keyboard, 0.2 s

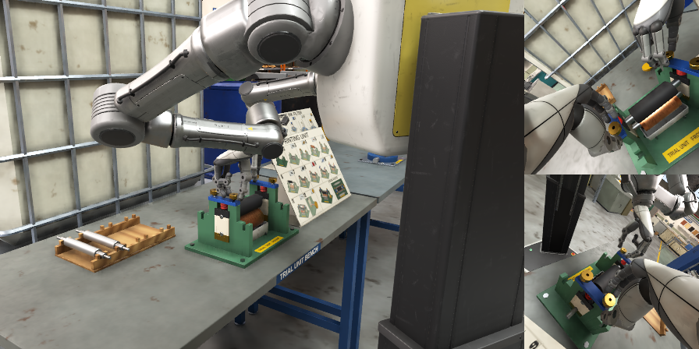R -17 362 1334, 0 100 0, -30 0 -95, 34, tips 14 26 134, 26 75 136, 7 76 136, -11 43 72. L -70 358 1129, 0 100 0, 79 0 -61, 34, tips 15 -26 134, 26 -76 136, 7 -76 135, -11 -43 71. Base. Camera 539, 1 26 97, 100 -2 0

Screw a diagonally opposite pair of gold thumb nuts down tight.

L> d1 f1
